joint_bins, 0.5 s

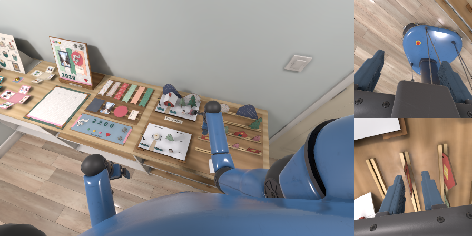R joints 9 7 96 0 -103 112, 471 -276 106, 0 0 -100, 86 -50 0, 30. L joints 5 -20 132 0 -112 -4, 299 231 156, 0 -1 -100, 0 -100 1, 94. Torso joints 786. Base. Camera 98 -16 898, 53 -12 -84, -22 -98 0

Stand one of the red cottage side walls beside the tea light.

138 121 126 129 138 118 82 128 128 128 128 128 128 255 128 128 128 128
